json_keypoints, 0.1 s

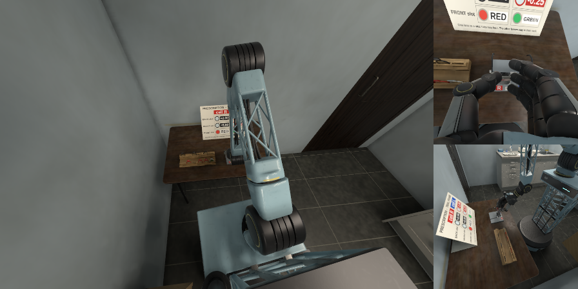R 595 -63 156, 66 -16 -73, -16 -98 7, 16, tips 0 -20 175, 30 14 177, 0 19 178, -30 15 177. Camera 14 187 1022, 61 -13 -79, -21 -98 0
{"arm": {"points": [515.4, -43.9, 244.2, 597.4, -45.6, 154.8, 591.7, -80.7, 157.3], "thumb": [0.0, -19.6, 175.2], "index": [30.3, 14.4, 177.3], "middle": [0.0, 19.3, 178.2], "ring": [-30.3, 15.2, 177.2]}}

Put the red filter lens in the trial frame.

{"arm": {"points": [515.6, -40.1, 219.4, 596.7, -52.2, 131.1, 593.0, -72.5, 132.9], "thumb": [0.0, -17.0, 174.6], "index": [30.3, 14.2, 177.3], "middle": [0.0, 15.9, 177.2], "ring": [-30.3, 15.0, 177.2]}}
